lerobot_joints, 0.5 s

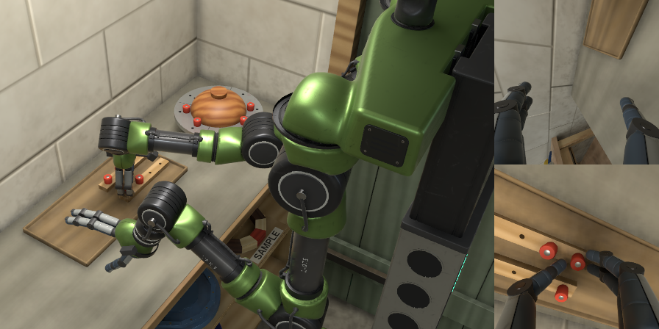R joints -29 41 54 -40 -94 -93, 660 17 42, 0 0 -100, -47 88 0, 28, tips 0 -23 146, 12 22 147, -12 22 146. L joints 11 -8 138 0 -108 0, 510 307 179, 87 18 -46, -45 -9 -89, 126, tips 0 75 145, 12 -74 147, -12 -74 147. Torso joints 548. Base. Camera -177 935 1180, 35 -67 -65, -86 -50 4
{"right_j1.pos": -28.8, "right_j2.pos": 41.4, "right_j3.pos": 53.8, "right_j4.pos": -40.1, "right_j5.pos": -94.2, "right_j6.pos": -92.9, "right_grip.pos": 22, "right_thumb_x.pos": 0.0, "right_thumb_y.pos": -23.3, "right_thumb_z.pos": 145.6, "right_index_x.pos": 11.5, "right_index_y.pos": 22.1, "right_index_z.pos": 146.5, "right_middle_x.pos": -11.5, "right_middle_y.pos": 22.2, "right_middle_z.pos": 146.4, "left_j1.pos": 11.1, "left_j2.pos": -8.1, "left_j3.pos": 138.5, "left_j4.pos": -0.3, "left_j5.pos": -107.7, "left_j6.pos": 0.3, "left_grip.pos": 100, "left_thumb_x.pos": 0.0, "left_thumb_y.pos": 75.2, "left_thumb_z.pos": 145.4, "left_index_x.pos": 11.5, "left_index_y.pos": -74.1, "left_index_z.pos": 146.5, "left_middle_x.pos": -11.5, "left_middle_y.pos": -74.1, "left_middle_z.pos": 146.5, "t1.pos": 547.5, "forward.pos": 0.0, "left.pos": 0.0, "turn_left.pos": 0.0}

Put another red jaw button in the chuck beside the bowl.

{"right_j1.pos": -28.8, "right_j2.pos": 41.4, "right_j3.pos": 53.8, "right_j4.pos": -40.1, "right_j5.pos": -94.0, "right_j6.pos": -92.8, "right_grip.pos": 12, "right_thumb_x.pos": 0.0, "right_thumb_y.pos": -16.3, "right_thumb_z.pos": 145.6, "right_index_x.pos": 11.5, "right_index_y.pos": 14.1, "right_index_z.pos": 146.6, "right_middle_x.pos": -11.5, "right_middle_y.pos": 14.1, "right_middle_z.pos": 146.4, "left_j1.pos": 11.1, "left_j2.pos": -8.1, "left_j3.pos": 138.5, "left_j4.pos": -0.3, "left_j5.pos": -107.7, "left_j6.pos": 0.3, "left_grip.pos": 100, "left_thumb_x.pos": 0.0, "left_thumb_y.pos": 75.2, "left_thumb_z.pos": 145.4, "left_index_x.pos": 11.5, "left_index_y.pos": -74.1, "left_index_z.pos": 146.5, "left_middle_x.pos": -11.5, "left_middle_y.pos": -74.1, "left_middle_z.pos": 146.5, "t1.pos": 547.5, "forward.pos": 0.0, "left.pos": 0.0, "turn_left.pos": 0.0}
